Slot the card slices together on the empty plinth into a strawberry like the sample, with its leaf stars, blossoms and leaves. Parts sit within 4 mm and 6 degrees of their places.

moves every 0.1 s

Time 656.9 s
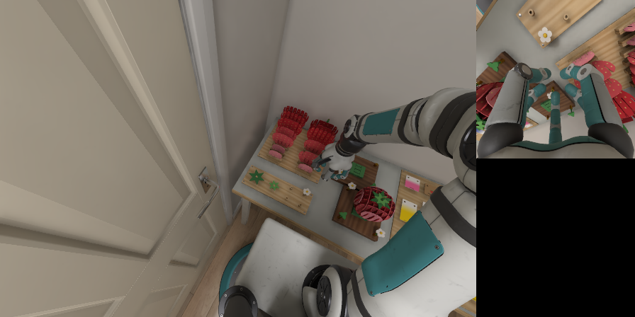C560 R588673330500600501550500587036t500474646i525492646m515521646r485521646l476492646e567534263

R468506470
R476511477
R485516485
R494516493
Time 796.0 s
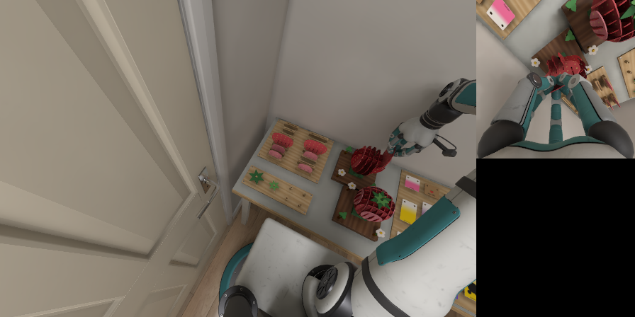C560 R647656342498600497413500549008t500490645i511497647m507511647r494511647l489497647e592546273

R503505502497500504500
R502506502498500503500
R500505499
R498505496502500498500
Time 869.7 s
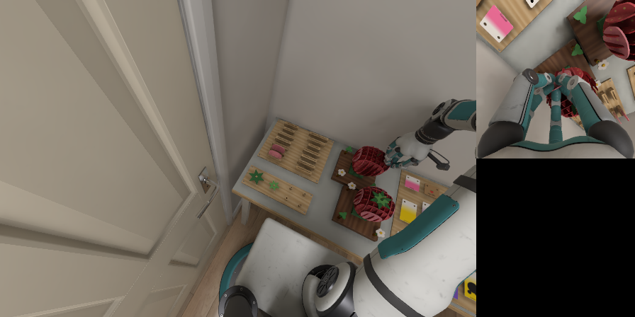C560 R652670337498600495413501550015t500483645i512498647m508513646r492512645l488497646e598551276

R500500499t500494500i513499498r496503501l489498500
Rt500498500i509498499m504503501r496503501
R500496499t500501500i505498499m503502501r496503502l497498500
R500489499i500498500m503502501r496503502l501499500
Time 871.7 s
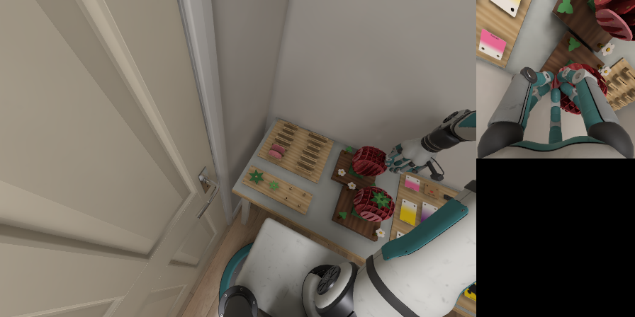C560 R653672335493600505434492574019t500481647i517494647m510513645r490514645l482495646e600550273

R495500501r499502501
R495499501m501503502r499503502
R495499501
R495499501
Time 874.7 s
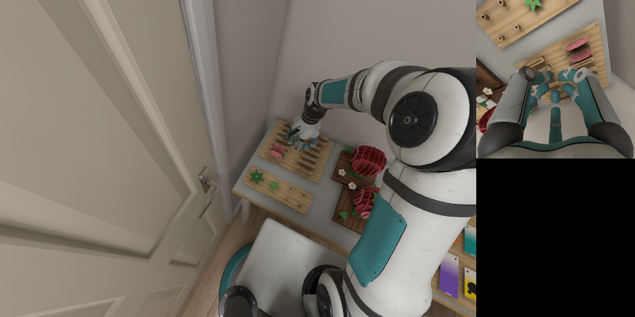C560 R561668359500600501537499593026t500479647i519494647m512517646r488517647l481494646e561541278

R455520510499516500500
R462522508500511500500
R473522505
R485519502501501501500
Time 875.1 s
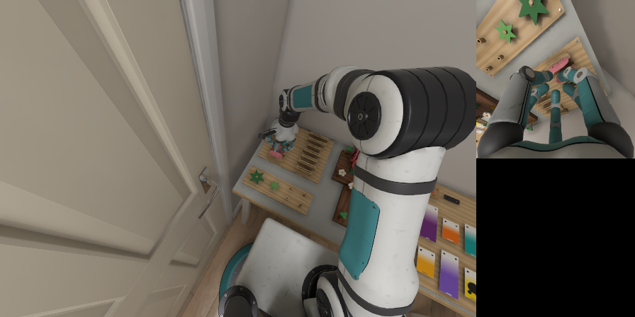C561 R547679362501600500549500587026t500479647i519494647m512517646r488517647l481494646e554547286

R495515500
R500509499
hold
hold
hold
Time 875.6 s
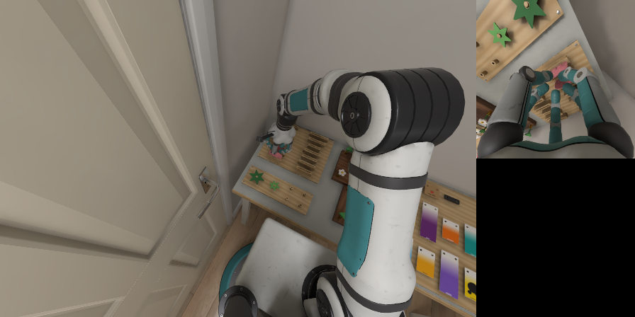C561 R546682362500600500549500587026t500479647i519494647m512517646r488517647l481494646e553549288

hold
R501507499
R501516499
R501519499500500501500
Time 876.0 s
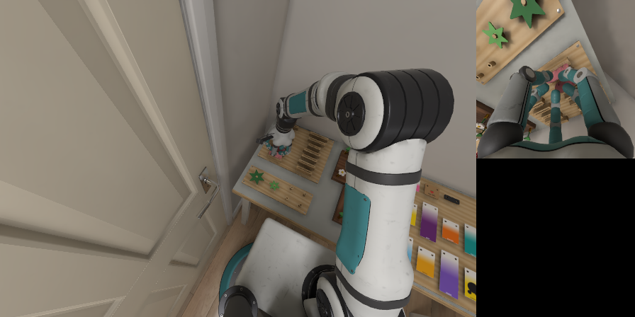C561 R546687362500600500549500587026t500479647i519494647m512517646r488517647l481494646e553551290

R501516499
R500512498
R500508498500500500500
hold
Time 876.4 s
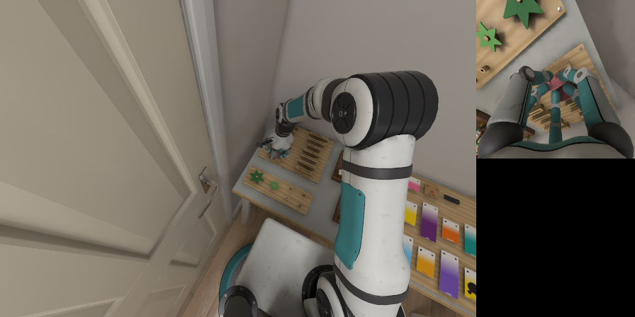C561 R546692362500600500549501587026t500479647i519494647m512517646r488517647l481494646e553554294

hold
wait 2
R500499499t500502500i498500500m499499500r501499500l501500500
Rt500505500i495501500m497496500r503496500l504501500
hold
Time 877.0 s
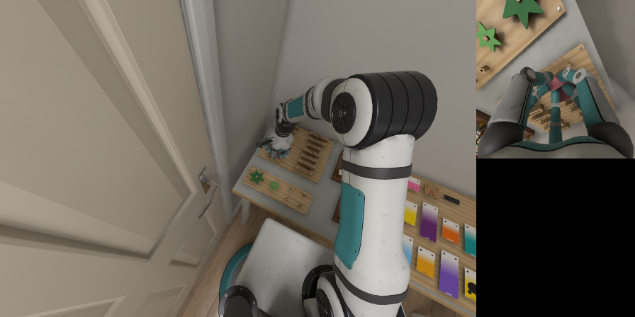C561 R546692362500600500549500587021t500482647i517494647m511516647r489516647l482494647e553554294

Rt500505500i494502500m497496500r503496500l504501500
Rt500505500i494502500m497496500r503496500l505501500
Rt500505500i494502500m497496500r503496500l505501500
Rt500505500i494502499m497496500r503495500l505502500
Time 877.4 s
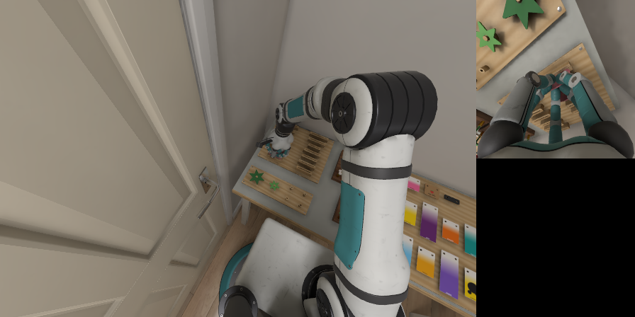C561 R546692362500600500549500587011t500488647i512496648m508512647r492512647l487495647e553554294

Rt500505500i493503500m500499500r501499500l505502500
Rt500506499i492503501l506502499
Rt500507499i492503500l507503499
R501497499m500499499r500499499l508503501
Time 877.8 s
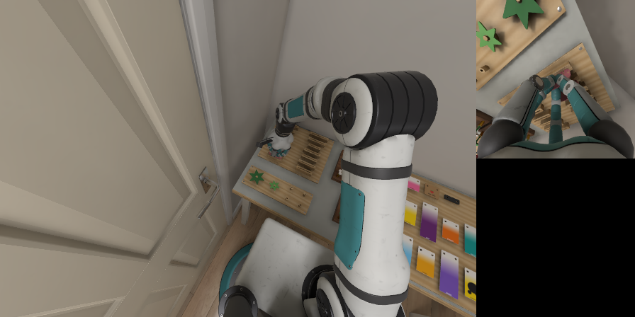C561 R546692362500600500549500587011t500490648i510498651m509513648r492513648l489497649e553554294

R501487499t500504497i492502495m497495497r503495497l508502499
R502474498t500505496i490502494m496493496r504492496l507501494
R511464494i490502494
R522460491
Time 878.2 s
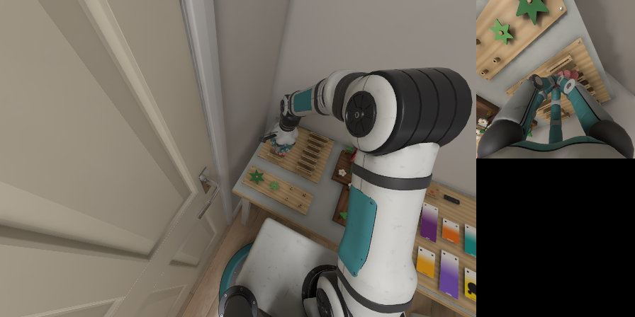C561 R548682361500600500549500587008t500490647i509498650m507512647r493511647l490497648e554549288

R532462488t500505497i491503495
R539467485l506502496
R544471484
R546474483t500504497i492503496
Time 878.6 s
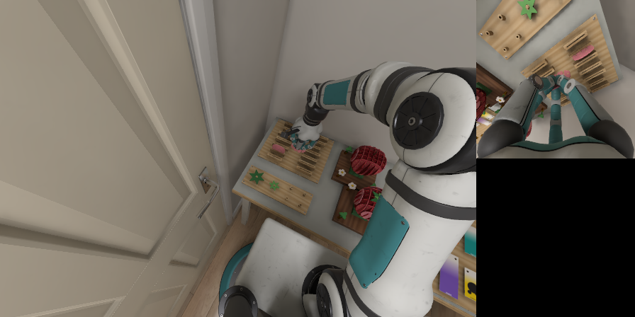C561 R567666355499600500549500587008t500490647i509498650m507512647r493511647l490497647e561540277

R546477483l506503497
R547479483i492504496
R548480482l505503497
R548482481
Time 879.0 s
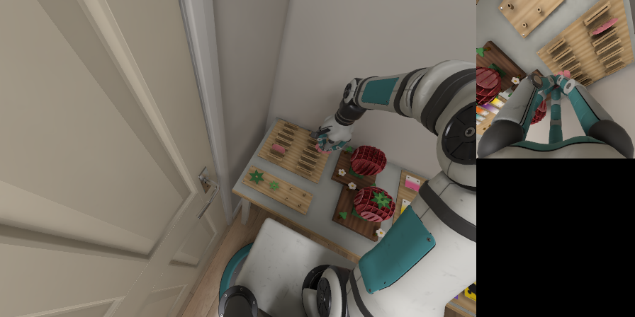C560 R588657348499600500549500587009t500490647i509498650m507512647r493511647l490497648e567536268

R549484482500501499500i493504496
R549485482
R550486482
R550489482t500504498
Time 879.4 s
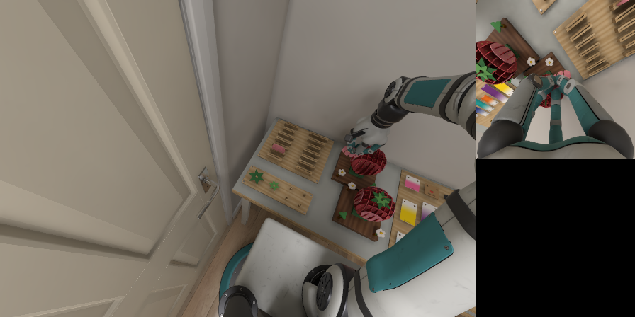C560 R610651340499600500550500587008t500490647i509498650m507512647r493511647l490497647e572534262

R549492482
R546496483i493505496
R537504485
R526511489t500503497l504503497
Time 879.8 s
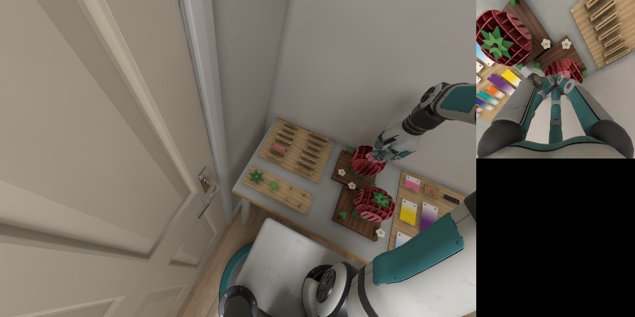C560 R628652333499600500550500587009t500490647i509498650m507512647r493511647l490497647e578535261

R513512494i494505496
R504510498
R500505499
R499501499
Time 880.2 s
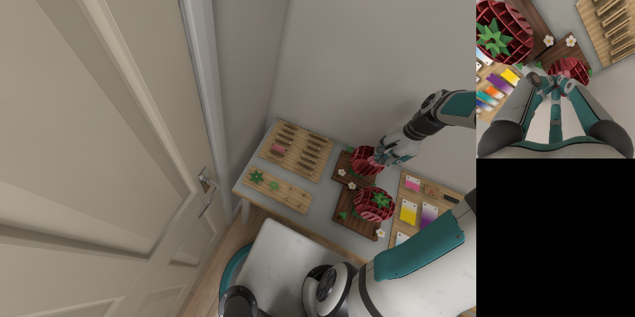C560 R630655333500600500550500587009t500489646i508498650m507512647r493511647l490497647e581537263

hold
Rl504504497
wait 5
Rt500503498
hold
R502500499499499503500
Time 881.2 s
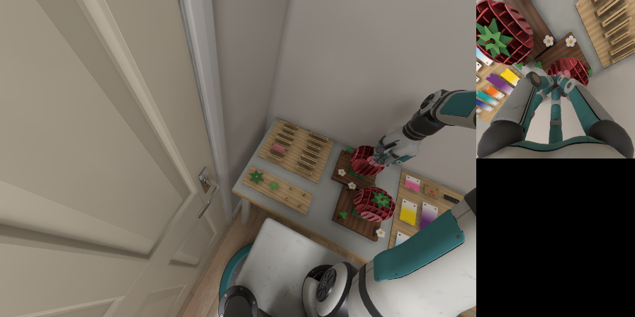C560 R630655333499600500550500587009t500489646i508498650m507512647r493511647l490497647e581537263

R504501498499498507500
R505502498498498510500
R505501498498498510500i495506497
R503503497500498507500
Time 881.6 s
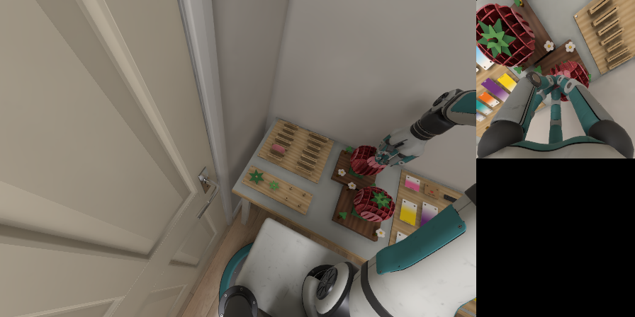C560 R631656332487599497547509588009t500489646i508498650m507512647r493511647l490497647e586540266

R501504497501499505500
R499506497
R500507498l503504497
R499508499501500500500
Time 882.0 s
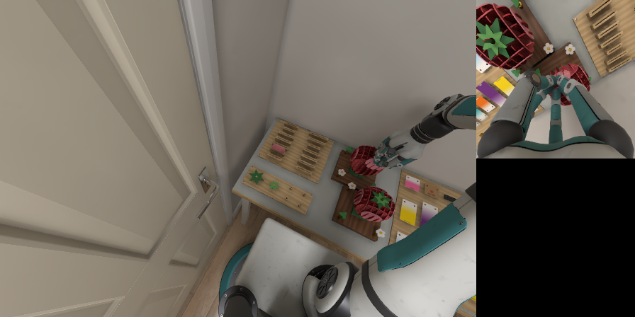C560 R631659332483598498546510588009t500489645i509498650m507512647r493511647l490497647e588541267

R499508499
R500508499
R500508499
R499505500
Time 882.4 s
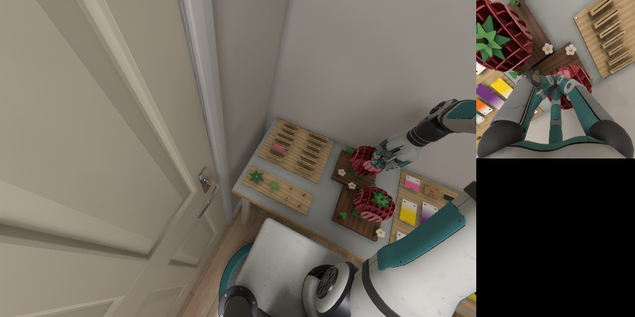C560 R631663332483598498546510588009t500489645i508498650m507512647r493511647l490497646e589542269

hold
R500500499
hold
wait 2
Rt500502498
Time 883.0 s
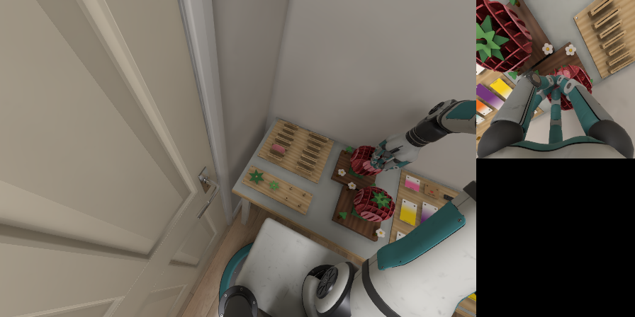C560 R631663332483598498546509588009t500489645i508498650m507512647r493511647l490497646e589542269

Rl503504498
hold
hold
hold
hold
hold
Rt500503499
hold
hold
hold
Rl504504498
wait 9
R502502497503500504500
R504504496506499508500
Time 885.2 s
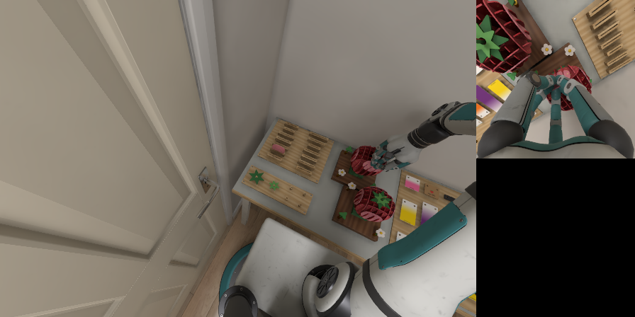C560 R631663332481598500545509589009t500489645i508498650m507512647r493511647l490497647e590542268

R503505496
R500505498
R496505500499500497500
R495506502497500494500
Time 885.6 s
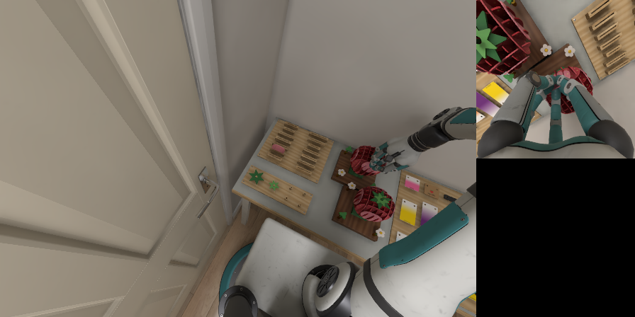C560 R631666331478597503545508589009t500489645i508498650m507512647r493511647l490497647e591543269

R494508503496500492500
R495510502495500492500
R496506501497500495500l503504498
hold
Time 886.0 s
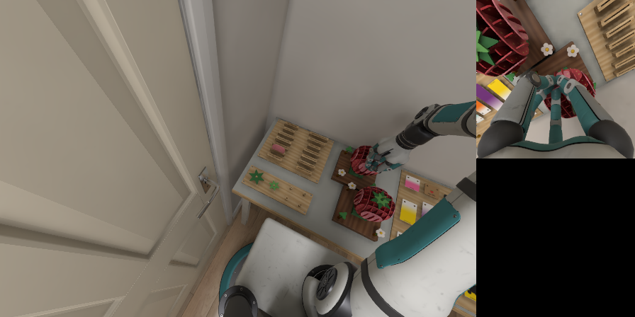C560 R630669333488599497545508589009t500489645i508498650m507512647r493511647l490497647e589543271

hold
hold
hold
hold
hold
hold
Rt500502498
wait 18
R500500498500500500500t500501499i497505497m498496498r503496497l501504498
Rt500496500i504502498m501499499r500499498l496502499
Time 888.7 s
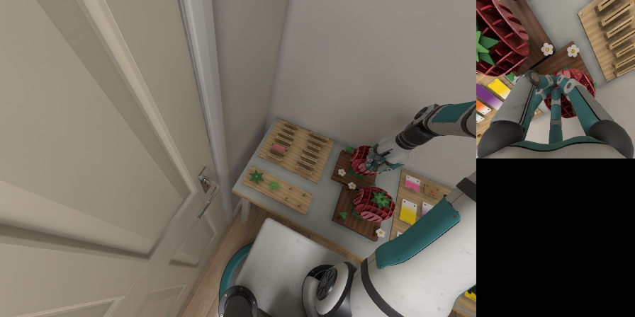C560 R630669333488599497545508589009t500488645i508498650m507512647r493511647l490497647e589543271

Rt500490500i511500498m503502499r497503499l491500500
Rt500489501i515498500m503503500r496504500l490500501
Rt500493501i512498498m504503500l491499501
Rt500498501i507497498r496504501l494498501
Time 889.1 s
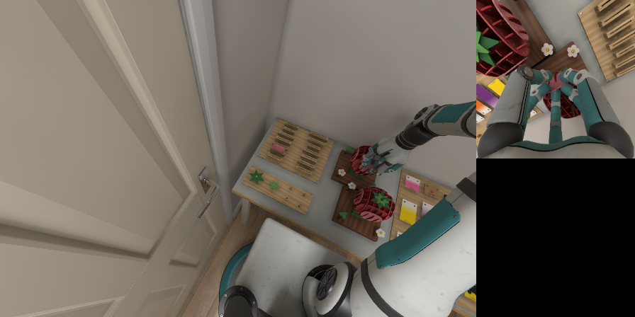C560 R630669332488599497545508589020t500478645i520497648m510515646r491513646l481496647e589543271

R500496498i500499499l498498500
R500490498t500502501r496504502l501499500
R500487497501497498500i498500500m500499500
R499489496503492495500i498500500r500500501
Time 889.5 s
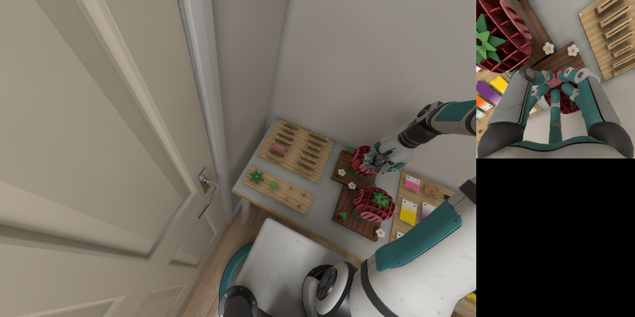C561 R630666332489599497544507590024t500480646i520496647m511515646r488516647l480495647e587542269

R498493495505490494500t500501500i498499500r501499500l502500500
R498497495505489493500r502498499
R499500495505488493500
R499502495505488493500t500501500i499499500
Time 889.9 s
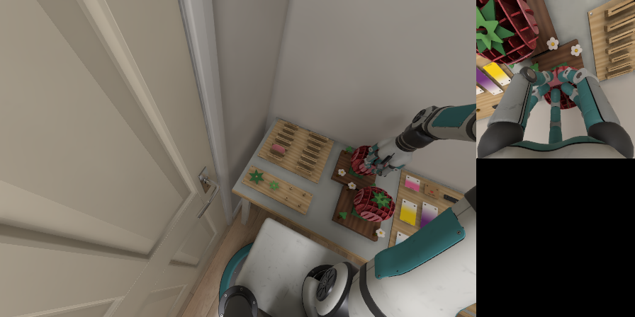C560 R629665330501600505526495596022t500481646i518495647m511515646r489515647l482495647e583538264

R499504496504492494500
R499505497i499500500
R500506498
R501507499500500500500
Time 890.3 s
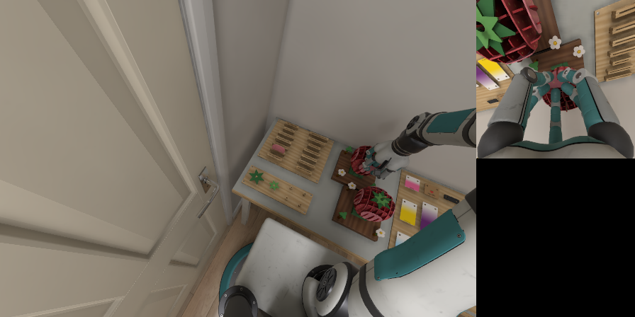C560 R629667330505600507521492597020t500481647i518494647m511514646r490514646l482495647e582537263

R501508499
R501508499m499501501r499501501
R501507499m499502501
R500506499
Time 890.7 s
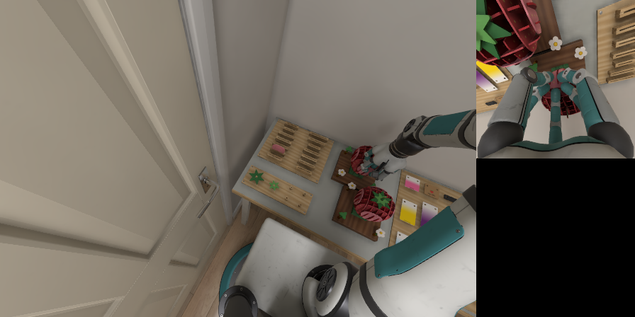C560 R629671330504600507521492597020t500481647i517494647m511514646r490514646l482495647e583538265

R501504500
R502501501r499502501
Rm499504501
R502501500r498503502
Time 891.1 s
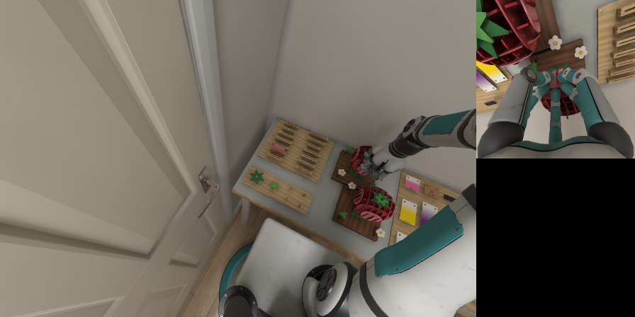C560 R630671331505600507521492597019t500481647i517494647m511513646r490513646l482495647e584539266

hold
Rm499505501
Rm499506502r498504503
R500494499
R500484499m498506502r498505503
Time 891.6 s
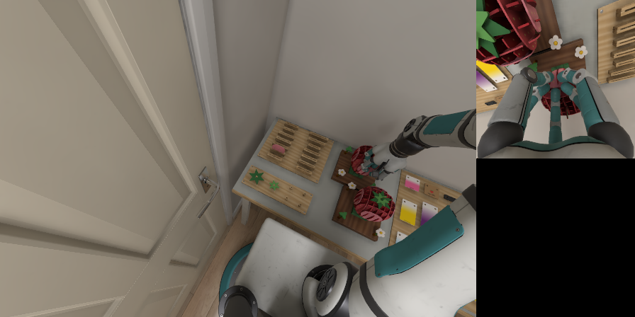C560 R630670330505600507521492597022t500481647i517494647m510516647r489515647l482495647e583538265

R499482499m500502500r500501500
R498486499m501498499r501499499
R497494500m501497499r501498498
R498500501
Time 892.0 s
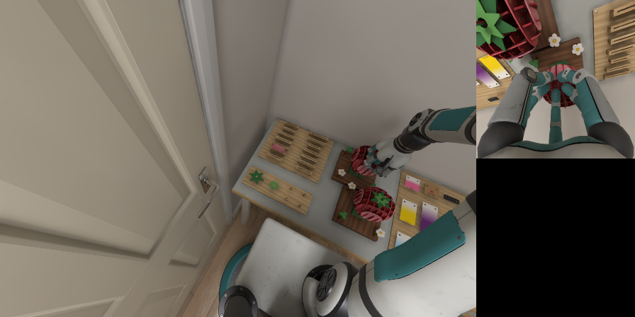C560 R629664331505600507521492597023t500481647i517494647m510517647r489516648l482495647e581536263

R498504501
R499504500
R500503498
R501502496
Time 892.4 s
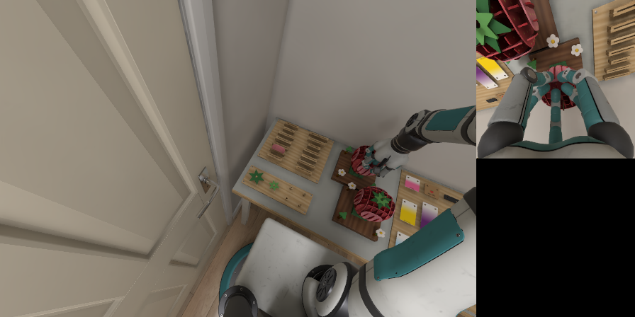C560 R629666331505600507521492597021t500481647i517494647m511515647r489515646l482495647e581537264

R501501496
R501500496
R502500496
R502500496
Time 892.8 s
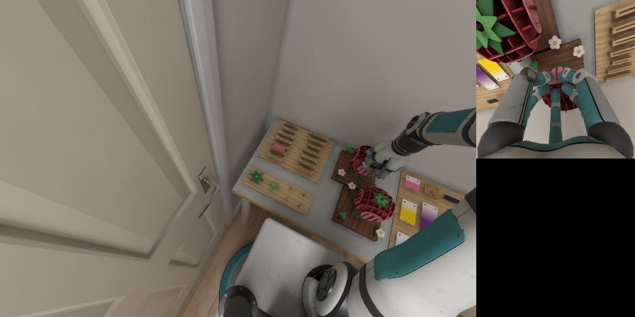C560 R629667330504600507521492597021t500481647i517494647m511515647r489515646l482495647e582537263

R502502497
R501504498
R500506499
R500507499
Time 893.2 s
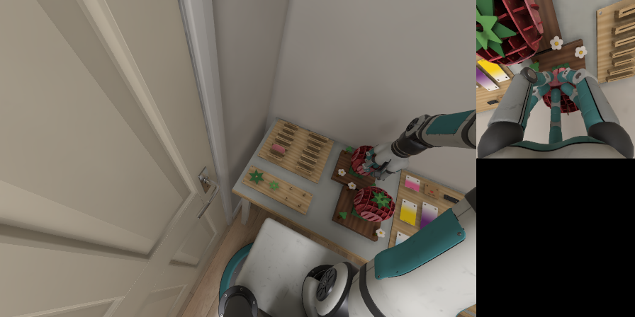C560 R630669329504600507521492597021t500481647i517494647m511515647r489515646l482495647e582538264

R500507499
R500506499
R500504500
R500502500
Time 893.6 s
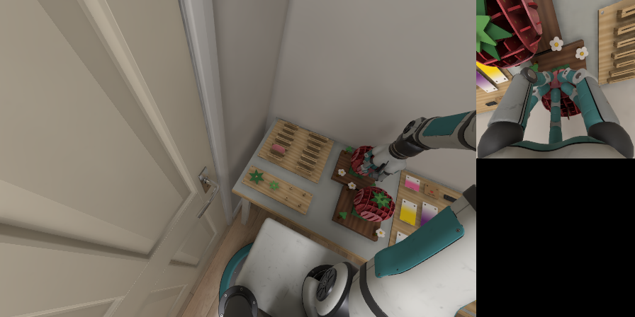C560 R630671330505600507521492597019t500481647i517494647m511514646r490514645l482495647e583538265

R501501501r499502502
R501501502r498503503
R501501501m499503501
R501501500
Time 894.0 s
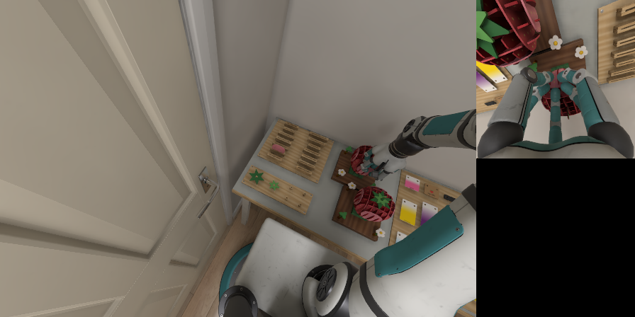C560 R630671331505600507521492597018t500481647i517494647m512512646r491512645l482495647e584539266

Rm499505502r497505503
hold
Rm498506502r496506504
R500494499r496507504
R500482499m498506502
R499479500m500502501r499502501
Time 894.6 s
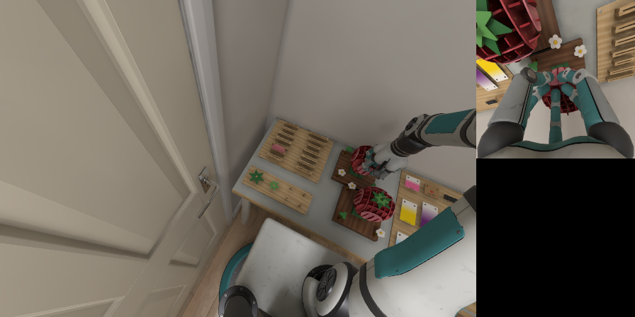C560 R630668330505600507521492597024t500481647i517494647m510517647r487518649l482495647e582537264

R497485501m501498500r501498499
R496494502m501497499r502497498
R497500503
R498503502
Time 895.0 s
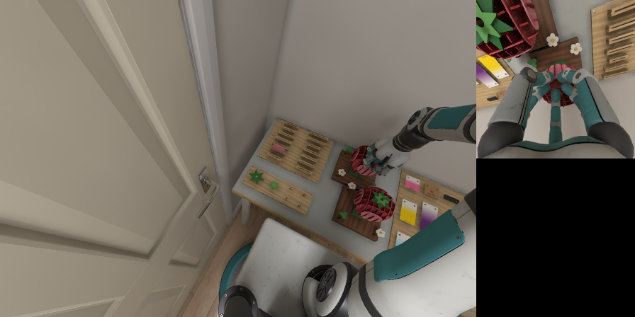C560 R629664332505600507521492597022t500481647i517494647m511516647r489516647l482495647e581537263

R499504500
R500503496
R501502494
R502501494
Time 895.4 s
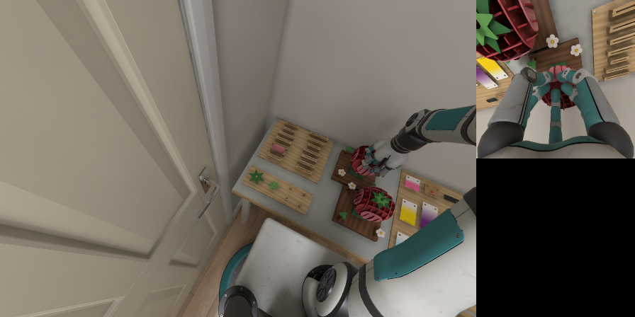C560 R628666331504600507521492597021t500481647i517494647m510515647r489516647l482495647e581537263

R502500495
R502500495
R502500495
R502502497
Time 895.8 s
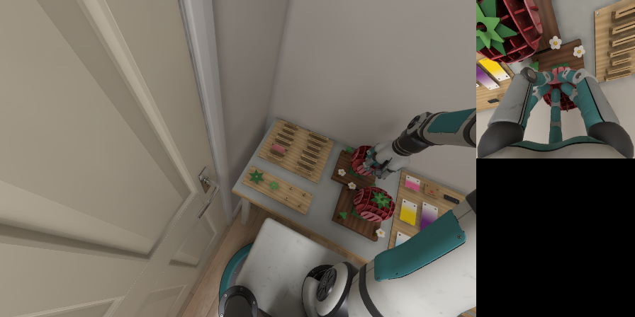C560 R629666329504600507521492597021t500481647i517494647m510515647r489516647l482495647e581537263

R501505498
R500508499
R500509499
R500508499
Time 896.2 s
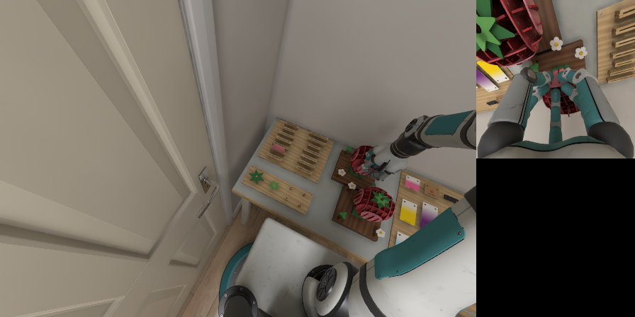C560 R629670329504600507521492597021t500481647i517494647m510515647r489516647l482495647e583538264

R500507499
R500505500
R501503501
R501502502r498503502
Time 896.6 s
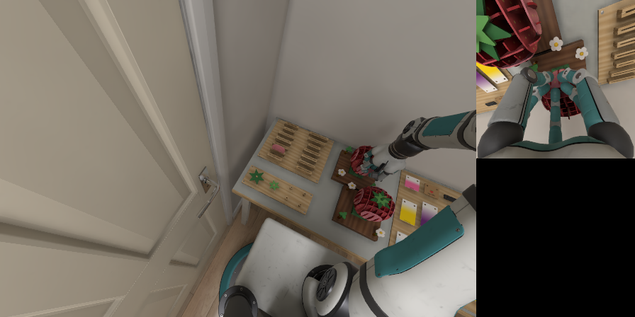C560 R630671330505600508521492597018t500481647i517494647m511512646r490512645l482495647e584539266

R501501502m500504501r498504502
Rr498505503
R501502500m500505502
Rm499506502r497506503
Rr497507504
Ri501500500m499507503r496508504
R501501500t500497500i503499500m501510503r494511504l498499500
